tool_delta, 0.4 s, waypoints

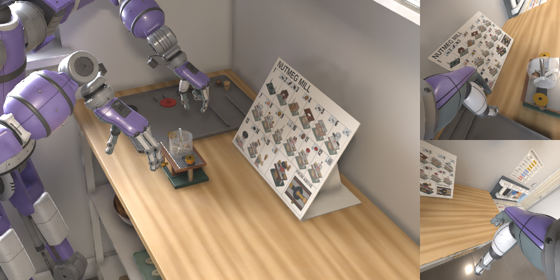R -170 805 1207, 0 100 0, 93 0 -36, 96, tips 15 -12 123, 21 106 124, 4 106 125, -13 107 122. L -48 986 1735, 0 100 0, -95 0 32, 20, tips 15 -23 124, 15 -71 126, 6 -43 74, -10 -40 66. Base. Camera 1120, 0 54 84, 100 0 0

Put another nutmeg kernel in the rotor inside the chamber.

R500500500500500500500 L434516513500500442499t500500500i500500500m500500500r500500500 B500500500
